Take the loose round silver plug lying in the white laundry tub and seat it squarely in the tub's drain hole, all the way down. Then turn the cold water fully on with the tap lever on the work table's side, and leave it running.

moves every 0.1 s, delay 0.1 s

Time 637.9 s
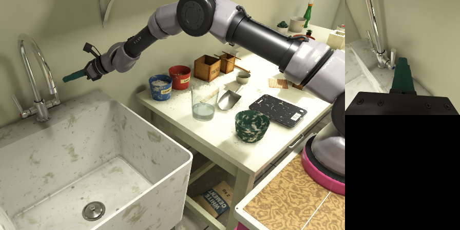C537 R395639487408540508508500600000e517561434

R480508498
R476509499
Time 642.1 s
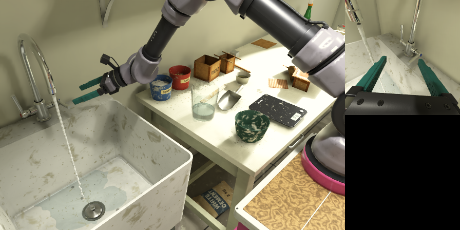C537 R415638459409540499499500600080e525536427

R500499498
hold
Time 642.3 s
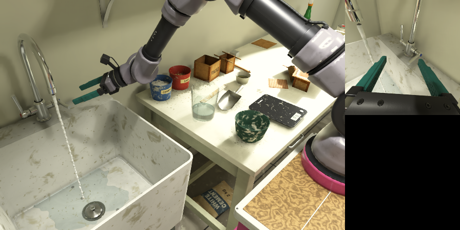C537 R415638459409540499499500600080e525536427

hold
hold
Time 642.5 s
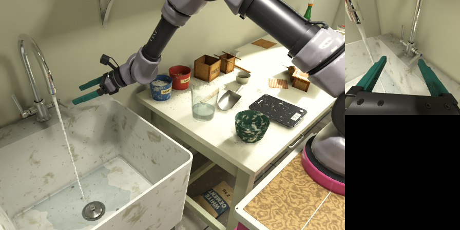C537 R415638459409540499499500600080e525536427

hold
hold
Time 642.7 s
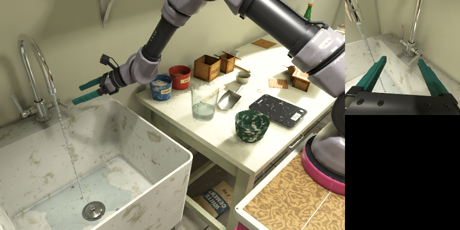C537 R415638459409540499499500600080e525536427

hold
hold
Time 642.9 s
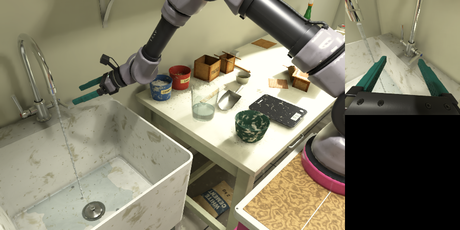C537 R415638459409540499499500600080e525536427

hold
hold
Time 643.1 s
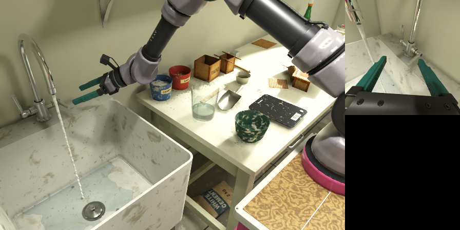C537 R415638459409540499499500600080e525536427

hold
hold
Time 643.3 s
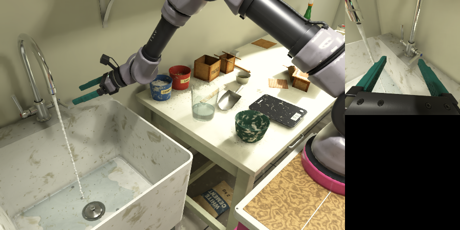C537 R415638459409540499499500600080e525536427

hold
hold
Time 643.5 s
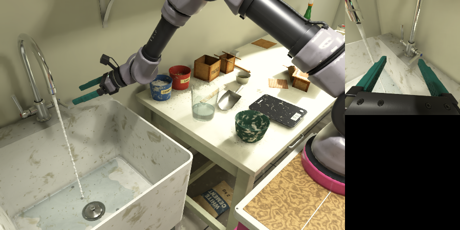C537 R415638459409540499499500600080e525536427

hold
hold
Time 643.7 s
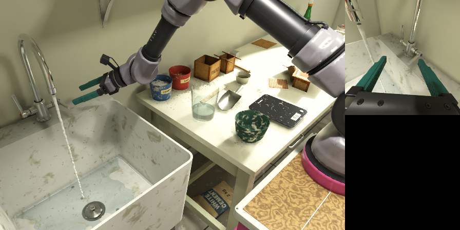C537 R415638459409540499499500600080e525536427

hold
hold
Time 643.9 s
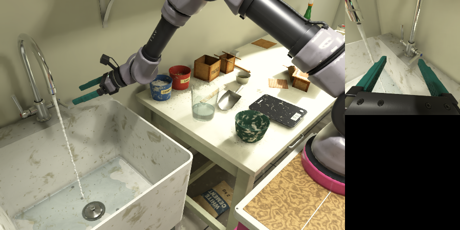C537 R415638459409540499499500600080e525536427

hold
hold
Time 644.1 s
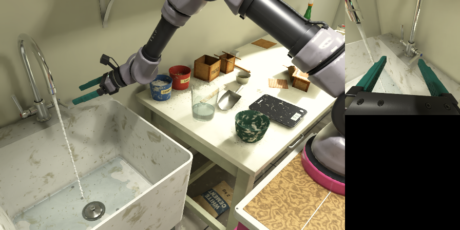C537 R415638459409540499499500600080e525536427

hold
hold
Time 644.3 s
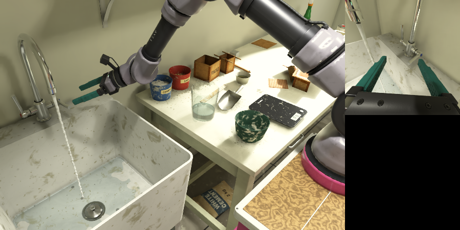C537 R415638459409540499499500600080e525536427

hold
hold
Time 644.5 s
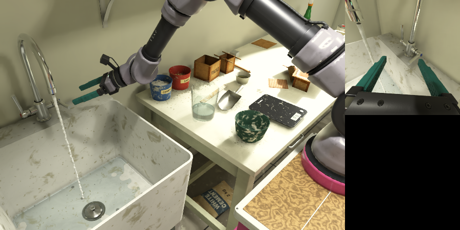C537 R415638459409540499499500600080e525536427

hold
hold
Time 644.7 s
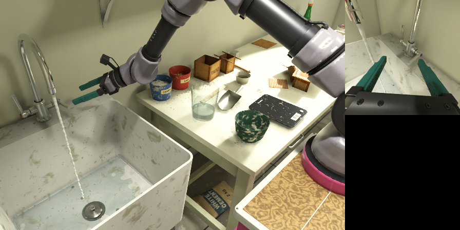C537 R415638459409540499499500600080e525536427

hold
hold
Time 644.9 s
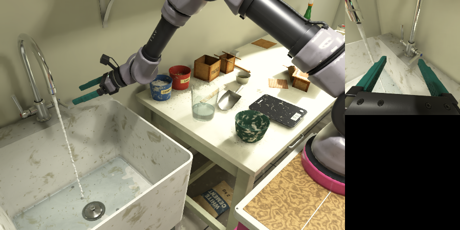C537 R415638459409540499499500600080e525536427

hold
hold
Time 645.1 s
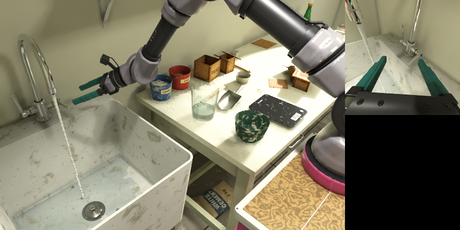C537 R415638459409540499499500600080e525536427

hold
hold
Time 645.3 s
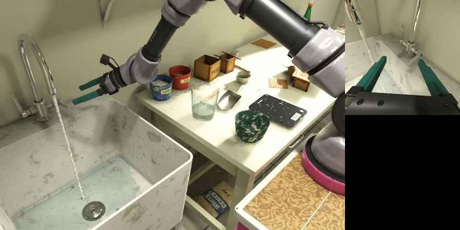C537 R415638459409540499499500600080e525536427

hold
hold
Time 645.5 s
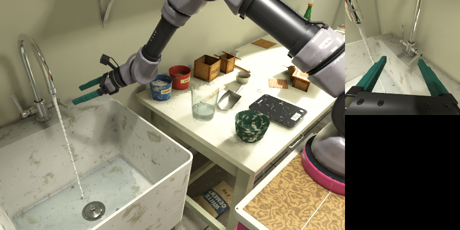C537 R415638459409540499499500600080e525536427

hold
hold
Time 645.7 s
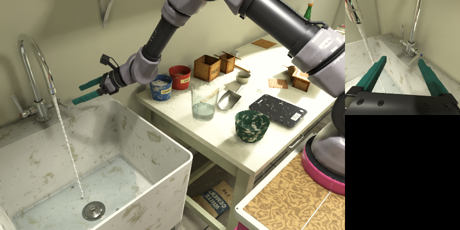C537 R415638459409540499499500600080e525536427

hold
hold
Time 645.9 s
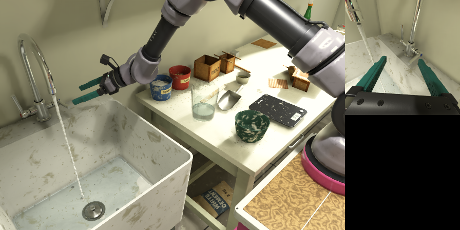C537 R415638459409540499499500600080e525536427

hold
hold
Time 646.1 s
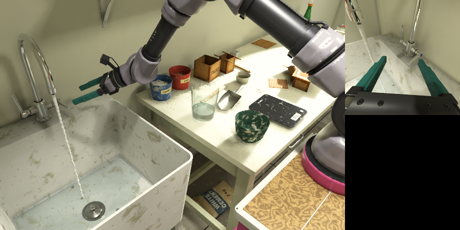C537 R415638459409540499499500600080e525536427

hold
hold
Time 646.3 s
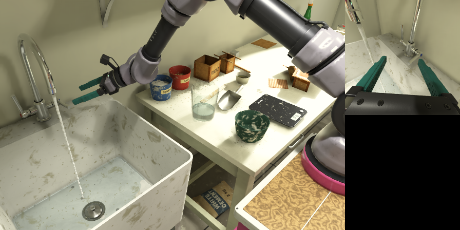C537 R415638459409540499499500600080e525536427

hold
hold
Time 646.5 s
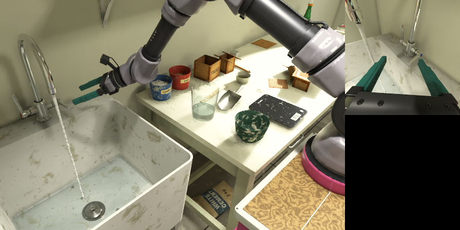C537 R415638459409540499499500600080e525536427

hold
hold
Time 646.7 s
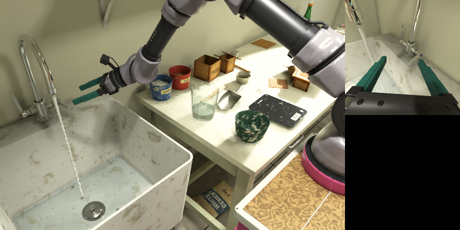C537 R415638459409540499499500600080e525536427

done
